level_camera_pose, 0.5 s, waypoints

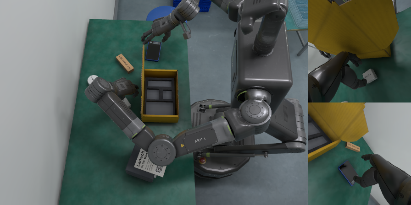R 51 931 773, -1 98 19, -99 2 -16, 77, tips 18 31 125, 23 121 117, 4 125 121, -9 40 66, -21 39 60. L -92 973 491, -7 99 12, -83 1 -56, 50, tips 15 -14 124, 24 -79 125, 6 -79 125, -10 -40 66, -22 -39 60. Base. Camera 1818, 2 90 44, 100 -3 0
R513733443499598519401502484077t500500500i500500500m500500500r500500500l500500500 L477743373493599512417501444050t500500500i500500500m500500500r500500500l500500500 B500500500

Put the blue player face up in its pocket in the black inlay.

R514745445505598519401503512079t500500499i500504497 Lr500499500l501500500
